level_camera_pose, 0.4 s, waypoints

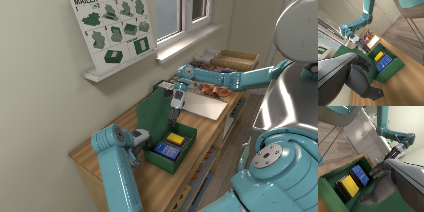R 46 543 654, -17 98 -5, -37 -11 -92, 66, tips 15 6 124, 21 87 126, 4 87 126. L -91 519 447, -3 99 16, -51 12 -85, 65, tips 15 -6 124, 21 -87 126, 4 -87 126. Base. Camera 686, -3 58 82, 100 6 0
R511636414483598495463489408066t500500500i500500500m500500500 L477630362497599516449512415065t500500500i500500500m500500500 B500500500

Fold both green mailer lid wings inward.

R511616424464591481495478403067 L479616372501592539416522450066m500501500
